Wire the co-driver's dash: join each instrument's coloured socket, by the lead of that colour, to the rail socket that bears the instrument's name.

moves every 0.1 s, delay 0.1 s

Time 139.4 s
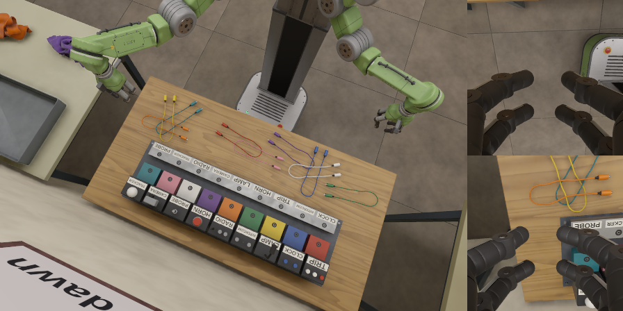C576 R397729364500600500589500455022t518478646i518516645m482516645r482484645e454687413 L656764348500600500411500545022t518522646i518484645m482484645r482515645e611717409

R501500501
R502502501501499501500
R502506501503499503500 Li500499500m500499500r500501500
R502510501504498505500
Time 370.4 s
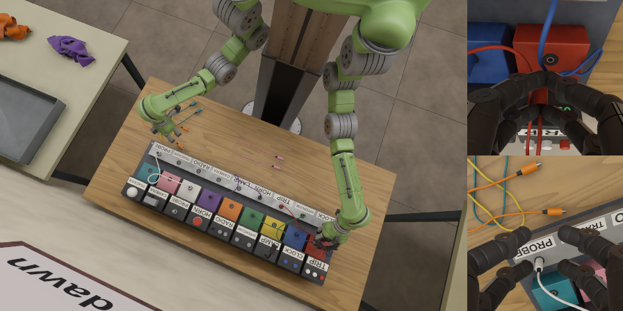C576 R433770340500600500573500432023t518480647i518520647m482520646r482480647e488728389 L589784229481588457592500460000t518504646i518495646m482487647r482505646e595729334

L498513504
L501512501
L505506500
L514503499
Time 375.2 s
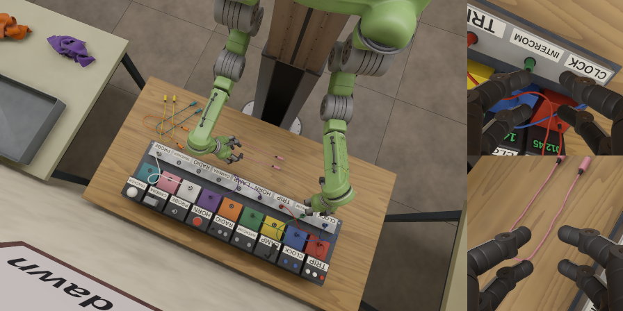C576 R506781322556582509515501401023t518480647i518520647m482520646r482480647e497722389 L580772263501599486600499504024t518520647i518480646m482480646r482520647e591723347

R549509489499514487500e507515513 L474496525513485503500e494493492
R549509490499514487500e507514514 L475497525513484504500e495495493
R548509491498514487500e506513515 L475496525513484504500
R544511492497514488500e504507510 L474497525513485504500e496495495
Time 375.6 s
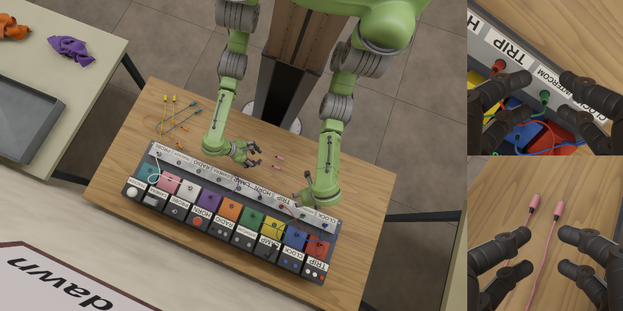C576 R526784317570571498496501400023t518480647i518520647m482520646r482480647e500727393 L570770273499600503597500526024t518520647i518480646m482480646r482520647e589719345

R538513493497514488500 L475497524512485505500e497499497
R529517495497515487500e502507509 L476497523512484506500e498500499
R521518496496515487500 L478497522512484507500e500498501
R512519499495513489500e501506510 L481497519510486506500e500499501
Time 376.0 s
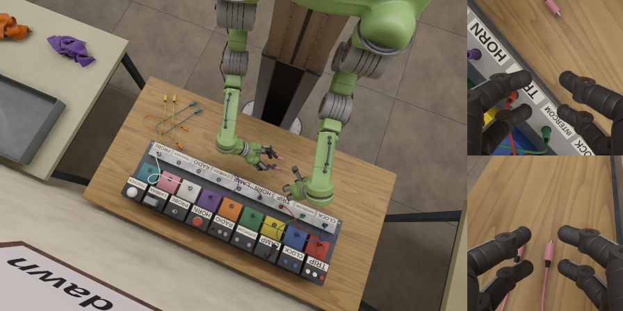C576 R543789314579558482477501403023t518480647i518520647m482520646r482480647e502730398 L560769283491598519589500546024t518520647i518480646m482480646r482520647e588718345

R506518500496511492500 L486499515508489505500e501501502
R502510500497507495500 L492498509505493504500e501500501
L497500504
hold
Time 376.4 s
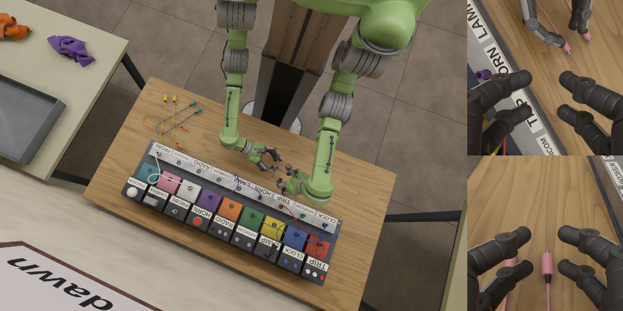C576 R546796313582547468463500407023t518480647i518520647m482520646r482480647e502732402 L553768290480594527580500560024t518520647i518480646m482480646r482520647e588718346

hold
hold
R500500501
R499500501
R499501501
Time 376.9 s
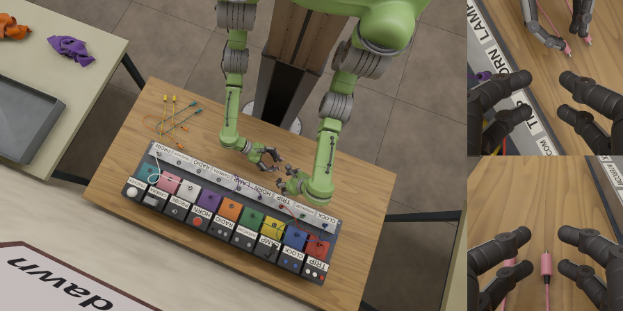C576 R546796313582547467463500407023t518480647i518520647m482520646r482480647e502733402 L553768289479594527580500560024t518520647i518480646m482480646r482520647e588718346

R499500501
hold
hold
hold
R501507501t500501500i500499500r500501500
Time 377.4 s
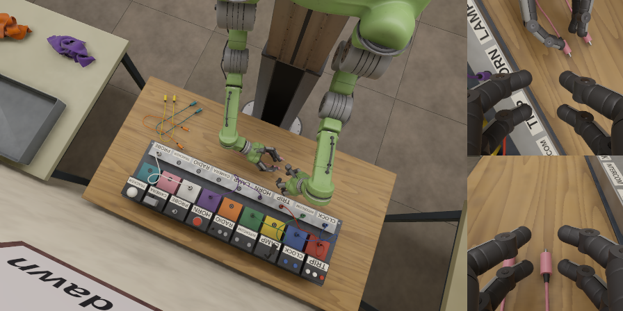C576 R546796313582547467463500407023t518480647i518520647m482520646r482480647e502733402 L553768289479594527580500560024t518520647i518480646m482480646r482520647e588718346

R501513500t500507498i500490497m500490497r500510497
R500516500t500502500i500498500m500498500r500502500
R500515500t500505498i500493498m500494498r500506498
R500513501500499500500t500511496i500484494m500485494r500516494
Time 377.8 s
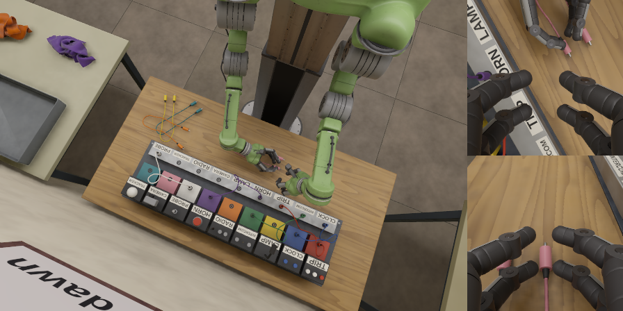C576 R546801312582547467463500407015t518484646i518515646m482515645r482485645e502734400 L553768289479594527580500560024t518520647i518480646m482480646r482520647e588718346

R500509501t500501500i500497500m500498500r500502500
R500505501t500495503i500507503m500505503r500494503
Rt500493503i500511504m500509504r500490504
hold
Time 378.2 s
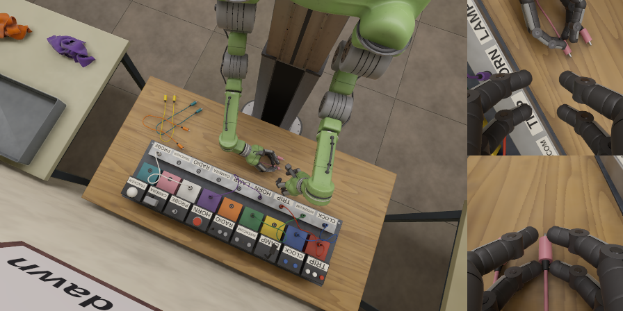C576 R546804312583547468464500407011t518485646i518512646m482513645r482487645e502736398 L553768290479594527580500560024t518520647i518480646m482480646r482520647e588718346

Rt500503500i500498500m500500501r500500501
Rt500505500i500495500m500496501r500503501
Rt500505500r500504500
Rt500505500i500495500m500495500r500505500
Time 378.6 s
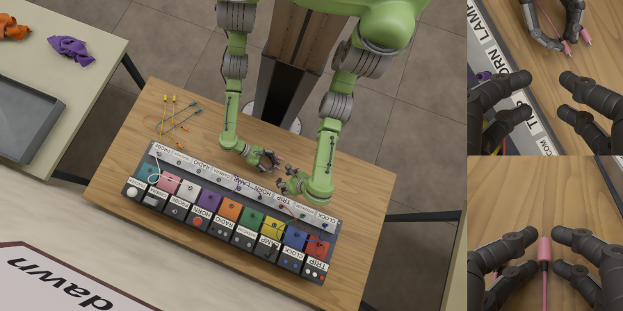C576 R546804312582547468464500407009t518488647i518513647m482514647r482486647e502736398 L553768290479594527580500560024t518520647i518480646m482480646r482520647e588718346

Rt500505500i500495500m500494500r500506500
Rt500505500i500495500m500493499r500505500
Rt500505500i500495500m500496499r500501500
Rt500503498i500495497m500493496r500506497
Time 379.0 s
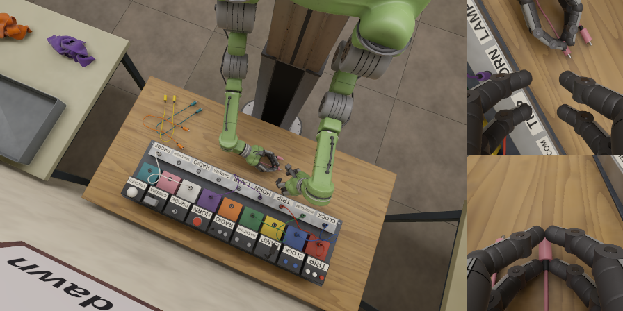C576 R546804312582547468464500407000t518493647i518508647m482511648r482490647e502736398 L553768289479594527580500560024t518520647i518480646m482480646r482520647e588718346

Rt500511494i500484491m500480490r500518491
Rt500505497i500492495m500489495r500511495
Rt500506497i500490496m500487495r500512495
Rt500516491i500477487m500474486r500526486
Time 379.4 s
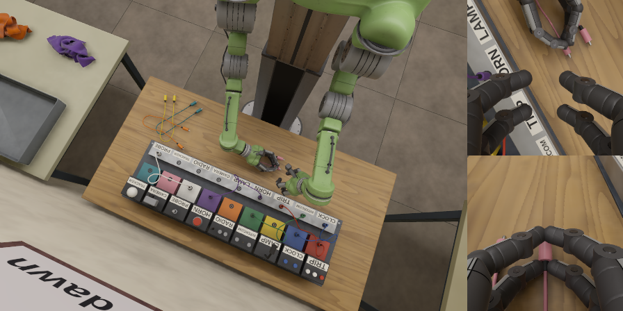C576 R546804312582547468464500407000t518494646i518506646m482509646r482491646e502736398 L553768289479594527580500560024t518520647i518480646m482480646r482520647e588718346

R500499502t500525484i500465475m500462474r500538474
R500493502t500525484i500465475m500462474
R501485502500500501500r500538474
R502479501502500506500
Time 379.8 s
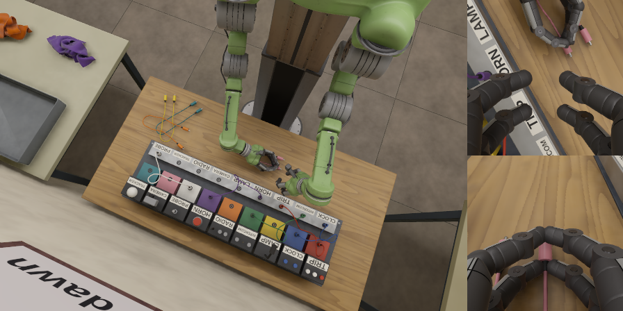C576 R546803313582547468464500407000t518496645i518505645m482509646r482491646e502735399 L553768289479594528580500560024t518520647i518480646m482480646r482520647e588718346

R503477501505500511500
R504476500506500515500
R504477499506500517500
R504477499506500516500
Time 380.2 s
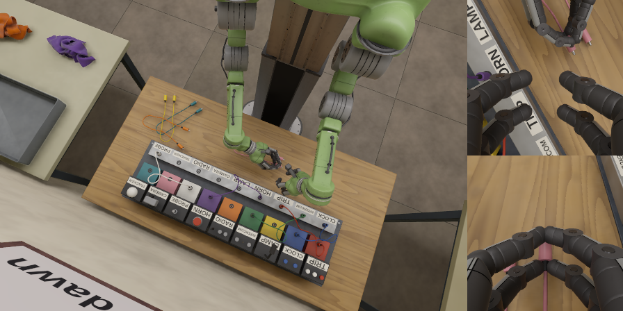C576 R547794313573562471464500407000t518496645i518505645m482509646r482491646e502730403 L553768290479594527580500560024t518520647i518480646m482480646r482520647e588718346

R503478499505500514500
R502486500503500509500
hold
hold
